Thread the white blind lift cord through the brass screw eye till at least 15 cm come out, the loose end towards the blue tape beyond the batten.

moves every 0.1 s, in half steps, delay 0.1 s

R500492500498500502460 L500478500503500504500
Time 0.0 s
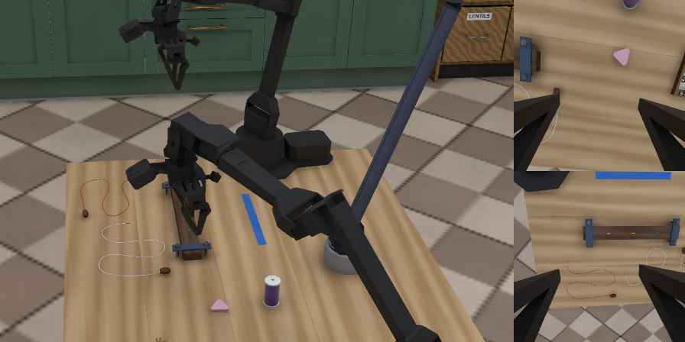C530 R462698694501600501529501404066 L480729600501600499528499404066

R491500489496498501460 L501474506505508509500
R480512471496496501460 L502466516506522517500
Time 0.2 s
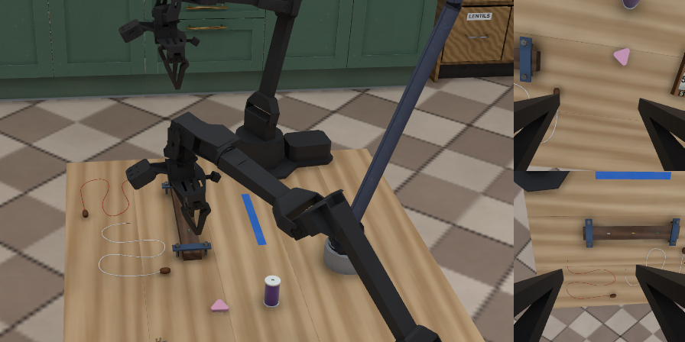C530 R462698694501600501529501404057 L480729600501600499528499404066

R462532453496496503465 L502462529505538523500
R449550441497496504500 L507456541506548527500
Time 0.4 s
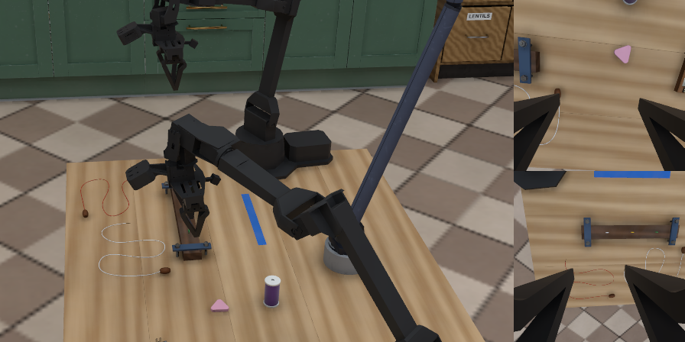C530 R460700692501600501529500404039 L479730601499600499522499403066

R443568432497496506500 L509462552506554529500
R437586427499496506500 L508472558506556531500
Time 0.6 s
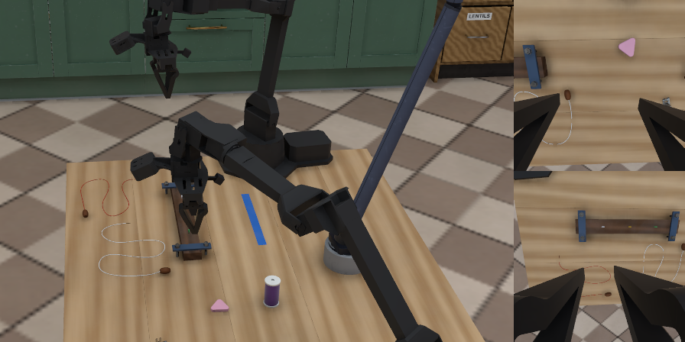C530 R457704688501600500531500405021 L480730604493600499508500400066

R437600427499494504500 L506478559508560533500
R439610427499492504500 L506484559512562534500
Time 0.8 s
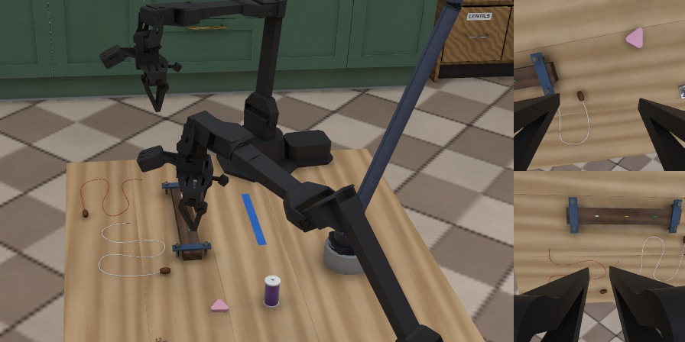C530 R451711682499600500532500405017 L480731609487599501492500400066

R443616432 L506488559516564532500
R446618436497492504500 L508492558520564531500
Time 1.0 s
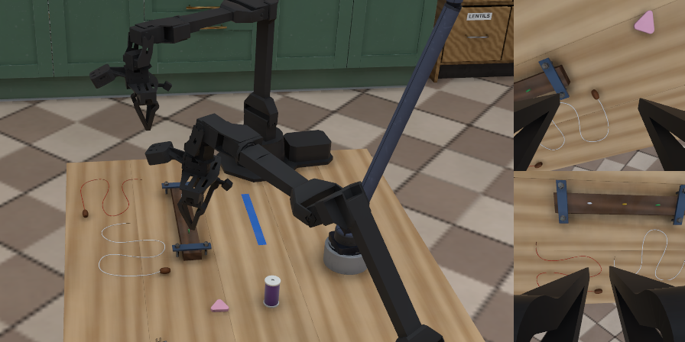C530 R447721676499600501533501406017 L481733614480598505474500404066

R450620439497492504500 L508496558522566529500
R453622443497492504500 L509498556524566530500
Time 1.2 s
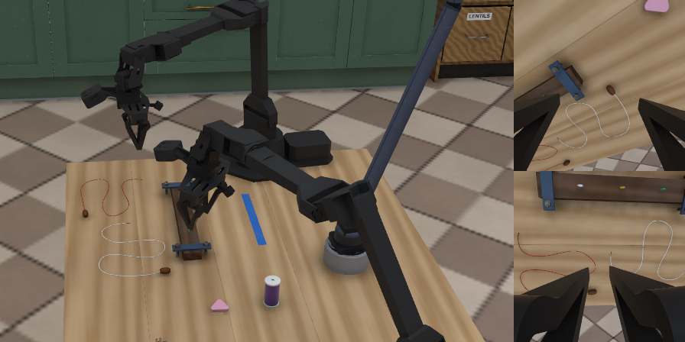C530 R442730671499600500535501406017 L481736618476596513456501410066

R459622446497494504500 L505498551527564528500
R464618453497494504500 L502496547527560526500
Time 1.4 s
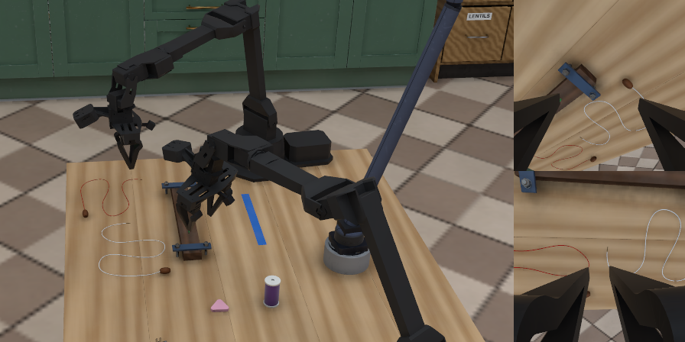C530 R439741667498600500537500407017 L482739623473594522439501421066

R471608462497494504500 L499490540529556522500
R476596469497494504500 L496486532528552520500
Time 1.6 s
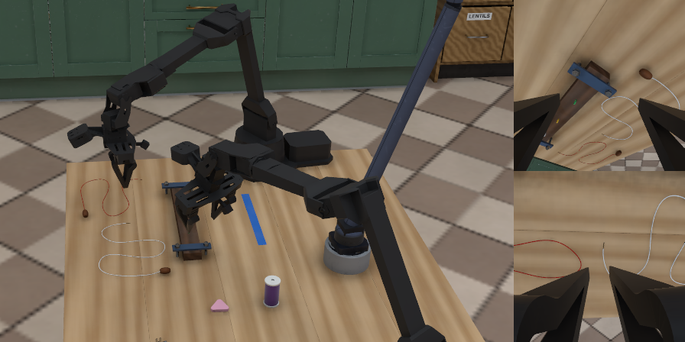C530 R436750663498600500538500407017 L482743627473591532426501433066

R483580478 L497488526528546516500
R490564485500496502500 L497496520525542511500
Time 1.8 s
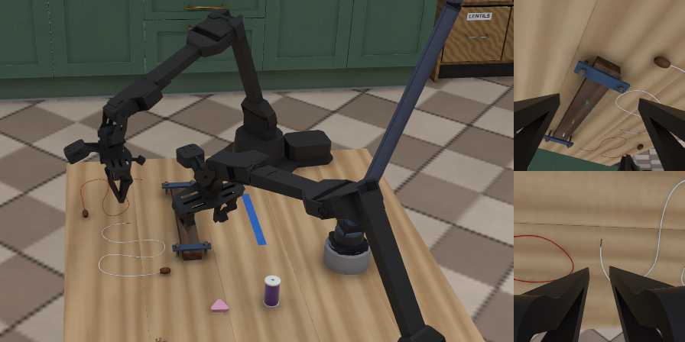C530 R434759661497600499539500408017 L482746629475588541416501446066

R495542489 L500496516519530509500
R497522492 L499490510514516504500
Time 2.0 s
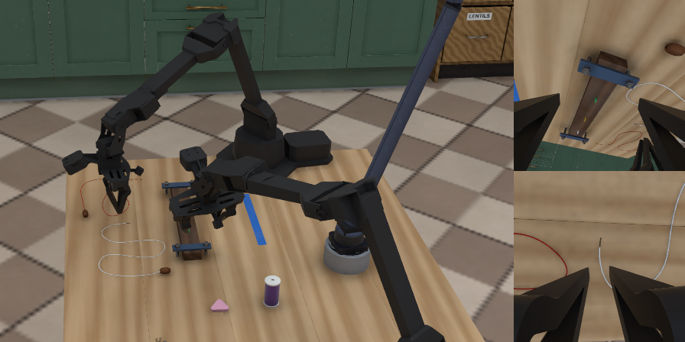C530 R433764660497600499539500408017 L482747631479585549409501458066

hold
hold
